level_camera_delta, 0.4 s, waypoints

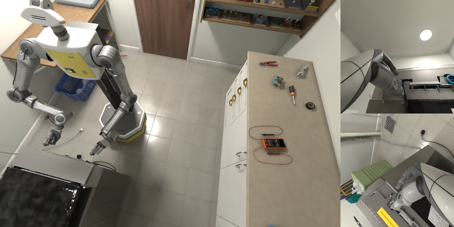R -892 1102 280, -34 -9 -94, -33 94 3, 5, tips 17 36 122, 18 66 124, 7 47 80, -11 44 71. L -540 1088 210, -54 -7 -84, -32 94 13, 5, tips 17 -36 122, 18 -66 123, 7 -47 80, -11 -44 71. Base. Camera 1090, 1 90 44, 100 -1 0

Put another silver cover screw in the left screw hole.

R499500491506520510501t500500500i500500500m500500500r500500499 L519513464504495509499t500500500i500500500m500500500r500500499 B500500500
